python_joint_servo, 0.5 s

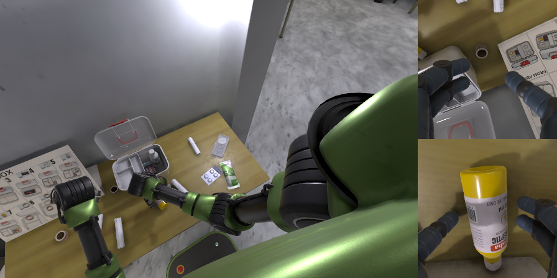R joints -39 11 73 -25 -97 -64, 437 36 30, -5 20 -98, -21 96 21, 65, tips 0 -42 145, 12 41 147, -12 40 147. L joints -5 -5 122 -36 -83 -119, 503 248 232, 25 -1 -97, 52 85 12, 39, tips 0 29 146, 12 -27 146, -12 -27 147. Torso joints 704. Base. Camera 93 -35 946, 47 -28 -84, -51 -86 0
right.servo_j([-0.672, 0.198, 1.272, -0.441, -1.687, -1.120])
right.gripper.move(0.065)
right.move_thumb(0.000, -0.042, 0.145)
right.move_index(0.012, 0.041, 0.147)
right.move_middle(-0.012, 0.040, 0.147)
left.servo_j([-0.092, -0.082, 2.123, -0.625, -1.445, -2.076])
left.gripper.move(0.039)
left.move_thumb(0.000, 0.029, 0.146)
left.move_index(0.012, -0.027, 0.146)
left.move_middle(-0.012, -0.027, 0.147)
torso.move(0.704)
base.move(0.000, 0.000, 0.000)

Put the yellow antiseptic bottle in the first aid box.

right.servo_j([-0.674, 0.196, 1.273, -0.441, -1.685, -1.117])
right.gripper.move(0.044)
right.move_thumb(0.000, -0.030, 0.145)
right.move_index(0.012, 0.029, 0.147)
right.move_middle(-0.012, 0.028, 0.147)
left.gripper.move(0.041)
left.move_index(0.012, -0.028, 0.146)
left.move_middle(-0.012, -0.028, 0.147)
